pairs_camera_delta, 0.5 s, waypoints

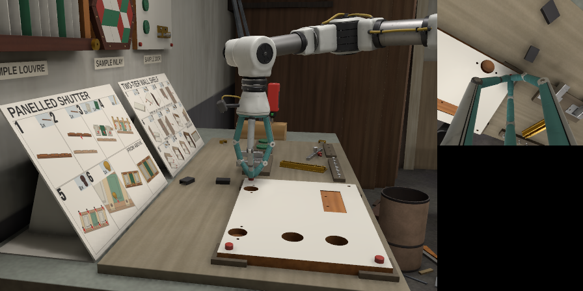R 82 68 1029, -1 97 23, 18 -22 96, 0, tips 0 -4 199, 5 4 199, -5 4 199. Base. Camera 360, 1 -97 -23

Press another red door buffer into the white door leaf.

position x=+1 y=+18 z=+6 rotation rx=+0.2 ry=+0.1 rz=-0.3 thumb thumb_x=+0 thumb_y=+9 thumb_z=-3 index index_x=-9 index_y=-6 index_z=-3 middle middle_x=+10 middle_y=-6 middle_z=-4 | base forward=+0 left=+0 turn_left=+0.0
